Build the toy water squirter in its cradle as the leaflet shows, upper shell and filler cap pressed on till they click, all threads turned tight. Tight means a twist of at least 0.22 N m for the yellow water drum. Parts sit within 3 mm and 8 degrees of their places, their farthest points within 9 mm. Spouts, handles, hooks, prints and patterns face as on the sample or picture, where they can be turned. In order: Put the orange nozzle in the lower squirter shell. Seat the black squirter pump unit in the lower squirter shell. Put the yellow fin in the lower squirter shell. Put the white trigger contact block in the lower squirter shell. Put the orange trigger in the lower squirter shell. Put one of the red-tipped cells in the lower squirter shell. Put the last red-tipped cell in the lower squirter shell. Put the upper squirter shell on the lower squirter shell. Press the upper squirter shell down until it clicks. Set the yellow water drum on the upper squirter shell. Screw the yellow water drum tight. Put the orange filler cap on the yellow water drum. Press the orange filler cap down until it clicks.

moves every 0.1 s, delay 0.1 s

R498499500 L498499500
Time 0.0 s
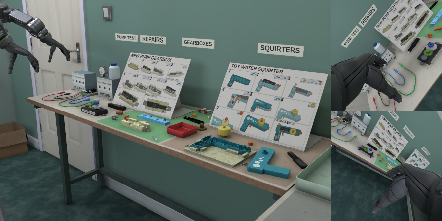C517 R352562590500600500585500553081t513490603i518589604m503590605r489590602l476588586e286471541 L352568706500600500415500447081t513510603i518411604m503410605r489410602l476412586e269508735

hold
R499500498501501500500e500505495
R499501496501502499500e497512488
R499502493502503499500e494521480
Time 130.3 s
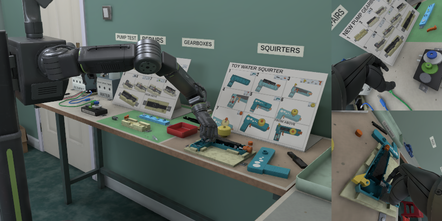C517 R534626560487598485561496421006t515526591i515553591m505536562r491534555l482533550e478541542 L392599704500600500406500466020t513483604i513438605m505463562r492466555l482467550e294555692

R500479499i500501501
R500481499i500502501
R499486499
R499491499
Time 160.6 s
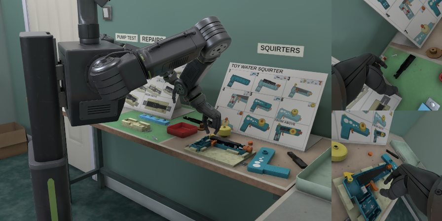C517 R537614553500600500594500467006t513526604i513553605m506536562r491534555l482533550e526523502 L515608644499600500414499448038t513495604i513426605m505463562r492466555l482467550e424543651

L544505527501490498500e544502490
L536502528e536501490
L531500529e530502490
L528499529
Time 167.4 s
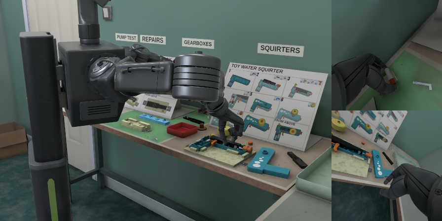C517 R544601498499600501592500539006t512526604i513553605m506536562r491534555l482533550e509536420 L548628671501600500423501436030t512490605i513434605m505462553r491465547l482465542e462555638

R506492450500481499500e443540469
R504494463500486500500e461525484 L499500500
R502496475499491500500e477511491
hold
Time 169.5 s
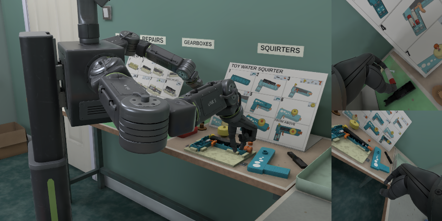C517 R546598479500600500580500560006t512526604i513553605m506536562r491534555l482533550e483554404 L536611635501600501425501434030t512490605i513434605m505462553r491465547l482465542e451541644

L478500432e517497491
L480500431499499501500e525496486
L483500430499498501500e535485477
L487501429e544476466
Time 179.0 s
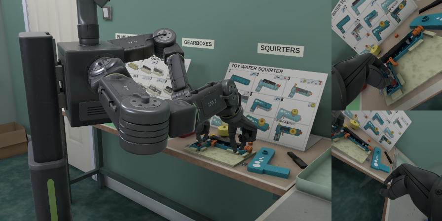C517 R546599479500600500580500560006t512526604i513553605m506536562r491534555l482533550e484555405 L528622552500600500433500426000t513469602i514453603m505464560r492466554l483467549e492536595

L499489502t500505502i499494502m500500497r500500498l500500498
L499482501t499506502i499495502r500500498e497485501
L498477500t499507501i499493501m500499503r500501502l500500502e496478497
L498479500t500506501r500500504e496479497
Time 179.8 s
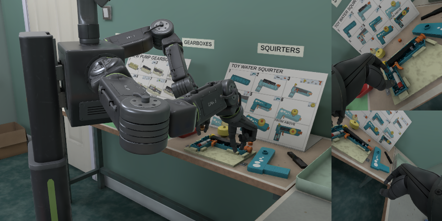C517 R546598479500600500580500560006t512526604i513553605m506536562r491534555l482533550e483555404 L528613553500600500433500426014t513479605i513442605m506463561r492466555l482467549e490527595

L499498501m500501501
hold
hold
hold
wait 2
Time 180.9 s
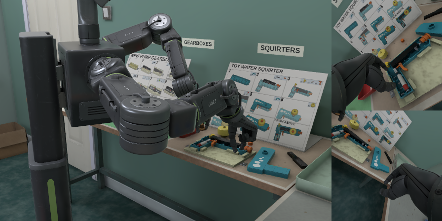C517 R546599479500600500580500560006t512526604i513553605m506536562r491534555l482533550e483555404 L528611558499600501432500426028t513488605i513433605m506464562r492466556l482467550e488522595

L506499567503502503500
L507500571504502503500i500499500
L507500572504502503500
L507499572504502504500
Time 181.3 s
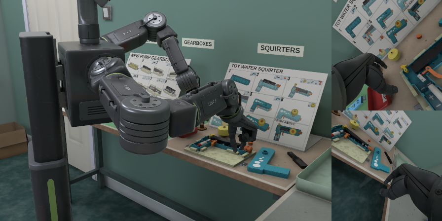C517 R546598479500600500580500560006t512526604i513553605m506536562r491534555l482533550e483555404 L531611580495600504431500428038t513495605i513427605m506464562r492466556l482467550e481521610

L507499572504502504500e474513541
L507499572504502503500e472519542
L506500573505502503500e472525540
L506500573505502503500e472528536
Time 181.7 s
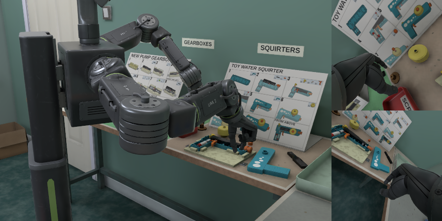C517 R546599479500600500580500560006t512526604i513553605m506536562r491534555l482533550e483555404 L534611606491599509429500430038t513495605i513426605m506464562r492466556l482467550e472524625

L506500572505502503500e474530531
L507500572504502503500e477528525
L507500573504502503500e481525519
L507500573504502503500e487522513
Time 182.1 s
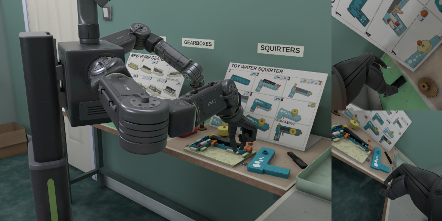C517 R546598479500600500580500560006t512526604i513553605m506536562r491534555l482533550e483555404 L537611631487598514427500432038t513495605i513426605m506464562r492466556l482467550e462533636

L507500572504502503500e491522509
L507500571505502503500
L506501570505502503500
L506505562504502502500
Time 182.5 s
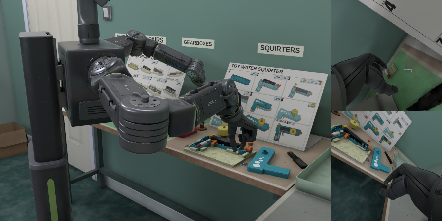C517 R546598479500600500580500560006t512526604i513553605m506536562r491534555l482533550e483555404 L540611661482596520425499434038t513495605i513426605m506464562r492466556l482467550e459542640

L506510551503502502500
L504514532
L502515516
L501512504501500499500
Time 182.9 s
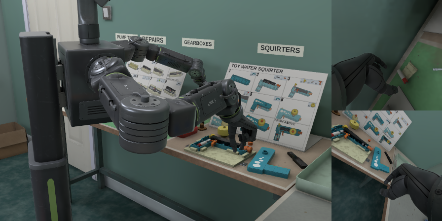C517 R546598479500600500580500560006t512526604i513553605m506536562r491534555l482533550e483555404 L541614677479595523424499435038t513495605i513426605m506464562r492466556l482467550e462547639

L500507500
L500503499
L500501499
hold
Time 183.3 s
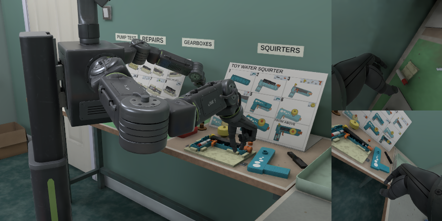C517 R546598479500600500580500560006t512526604i513553605m506536562r491534555l482533550e483555404 L541618678480595523424500435038t513495605i513426605m506464562r492466556l482467550e463549638

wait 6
L499499499
hold
hold
hold
L499506499500501500500
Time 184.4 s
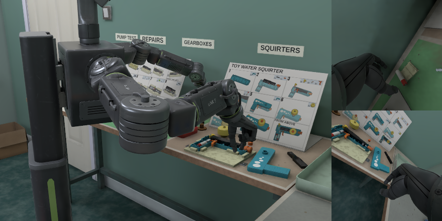C517 R546598479500600500580500560006t512526604i513553605m506536562r491534555l482533550e483555404 L542618678480595523424500435038t513495605i513426605m506464562r492466556l482467550e463550638

L499514498501502499500
L499521498
L499523498
L499520499e507510494
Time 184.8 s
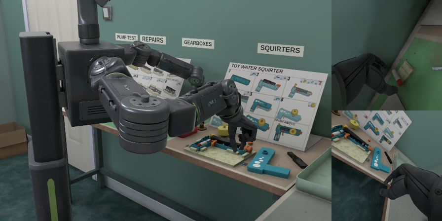C517 R546598479500600500580500560006t512526604i513553605m506536562r491534555l482533550e483555404 L542624678481595524423501437038t513495605i513426605m506464562r492466556l482467550e464553637

L498514499
L498508500
hold
L499501500
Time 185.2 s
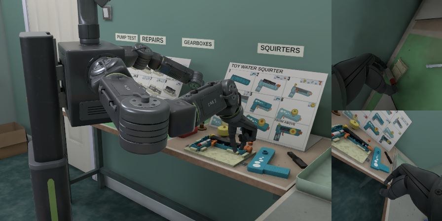C517 R546598479500600500580500560006t512526604i513553605m506536562r491534555l482533550e483555404 L542628678481595525423501437038t513495605i513426605m506464562r492466556l482467550e465555636

hold
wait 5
Lt500495500i500506500
Lt500490500i500511500
Lt500497500i500504500
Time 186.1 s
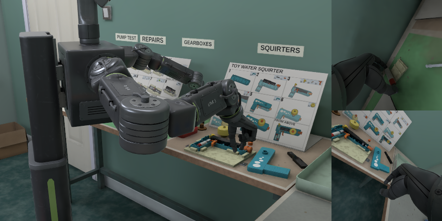C517 R546598479500600500580500560006t512526604i513553605m506536562r491534555l482533550e483555404 L542628678481595525423501437037t513494605i513427605m506464562r492466556l482467550e465555636

Lt500493500i500507500m500500498r500500498l500500498
Lt501489499i501511499m500500497l501500498
Lr500500497
Lt501487498i501512498m500500497l501499498
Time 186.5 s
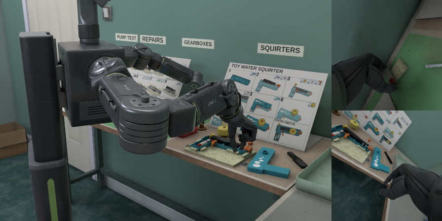C517 R546598479500600500580500560006t512526604i513553605m506536562r491534555l482533550e483555404 L542628678481595525423501437029t513490605i513433605m506464560r492466554l482467548e465555636

Li501513498m500500497r500500498
Lr500500498l500500498
Lm500500497r500500498l500500498
hold
Lm500500497r500500498l500500498
L499495499
L499487499
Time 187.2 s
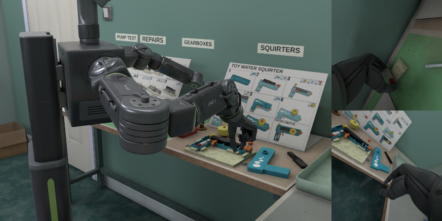C517 R546598479500600500580500560006t512526604i513553605m506536562r491534555l482533550e483555404 L542628678481595525423501437029t513490604i513433605m506464554r492466550l482467545e465555636

L499478500m500499499r500499498l500499499
L498471500
L498467497
L497465491
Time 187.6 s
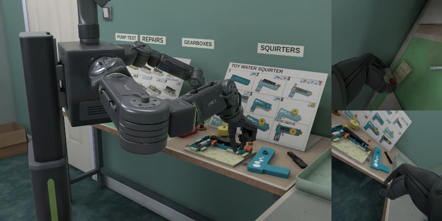C517 R546599479500600500580500560006t512526604i513553605m506536562r491534555l482533550e483555404 L542622677481595525423501437029t513490604i513433605m506463553r492466548l482466544e463551638

L497470485498506500500
L496480481496515501500t500487499r500499499l500499499e484483509
L495490475495523501500
L493496467493528501500
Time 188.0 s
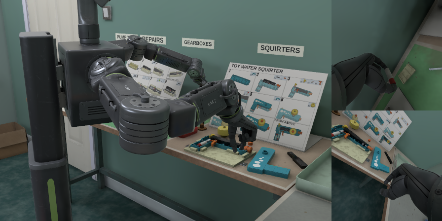C517 R546599479500600500580500560006t512526604i513553605m506536562r491534555l482533550e483555404 L541612673483595524418500442029t513490604i513433605m506463553r492465548l482465543e458545641

L492499459492531501500
L492499456492532500500
L492499454492532500500
L492499455492532500500
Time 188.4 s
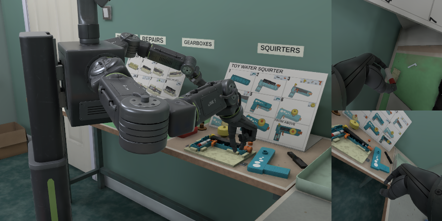C517 R546598479500600500580500560006t512526604i513553605m506536562r491534555l482533550e483555404 L539611660490597522403495475029t512490605i513433605m506463553r492464547l482465542e450543645

L491500455492532501500
L492500455492533501500e492504503
L492500454492533501500e497504501
L492499455492532501500
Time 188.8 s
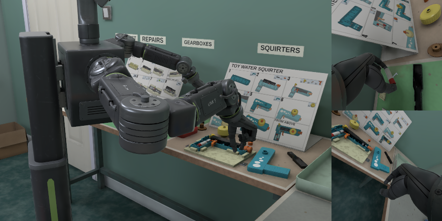C517 R546598479500600500580500560006t512526604i513553605m506536562r491534555l482533550e483555404 L537611644496599516401494514029t512490605i513433605m506463553r492464547l482465542e445544647

L492500455491532501500
L493499455491532501500
L493500455492533501500
L493500454493533500500
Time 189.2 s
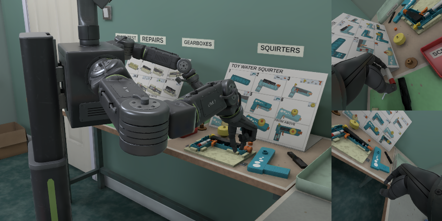C517 R546598479500600500580500560006t512526604i513553605m506536562r491534555l482533550e483556404 L535611628499600507414496551029t512490605i513433605m506463553r492464547l482465542e445547647

L493500454494533500500
L493500453496533501500e520508491
L492500453498533501500e523506489
L492500453499533500500e527503487
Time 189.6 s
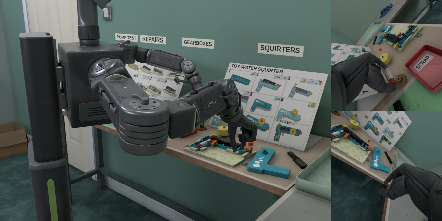C517 R546598479500600500580500560006t512526604i513553605m506536562r491534555l482533550e483555404 L533611612500600501441500581029t512490605i513433605m506463553r492464547l482465542e450551645

L493500454499533500500
L493500454499533500500
L493499454500533500500
L492499453500533500500
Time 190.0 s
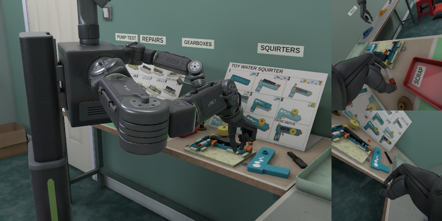C517 R546599479500600500580500560006t512526604i513553605m506536562r491534555l482533550e483555404 L530611595500600500478500598029t512490605i513433605m506463553r492464547l482465542e459552640

L492499454500533500500
L492500454500533501500e533502472
L493499454499532500500e534499469
L493499454499532500500e534491466
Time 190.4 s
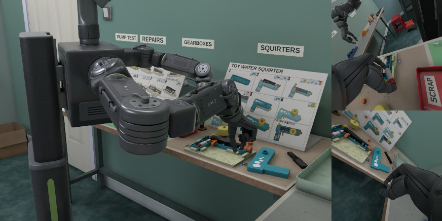C517 R546598479500600500580500560006t512526604i513553605m506536562r491534555l482533550e483555404 L528611579500600500519500598029t512490605i513433605m506463553r492464547l482465542e470554632

L493500458500532500500e533485463
L493501465500531500500e531484462
Re501501500 L495505471500526500500e527486465
L496513475500518500500e520491468
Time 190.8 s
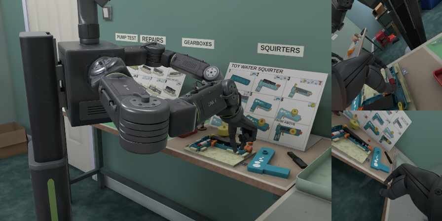C517 R546599479500600500580500560006t512526604i513553605m506536562r491534555l482533550e483554404 L526611563500600500555500583029t512490605i513433605m506463553r492464547l482465542e481550620

L496519481500510500500e514500477
L497519489
L498516496
L498510500
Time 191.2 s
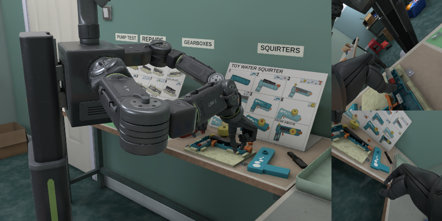C517 R546599479500600500580500560006t512526604i513553605m506536562r491534555l482533550e483555404 L525617556500600500568500573029t512490605i513433605m506463553r492464547l482465542e487548611

L498505500
hold
hold
hold
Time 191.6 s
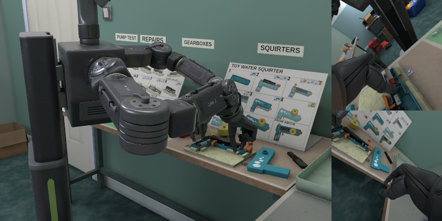C517 R546599479500600500580500560006t512526604i513553605m506536562r491534555l482533550e483555404 L525620556500600500568500573029t512490605i513433605m506463553r492464547l482465542e487550611

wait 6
L499500501
hold
hold
hold
L498503501
L498506501
L498507501
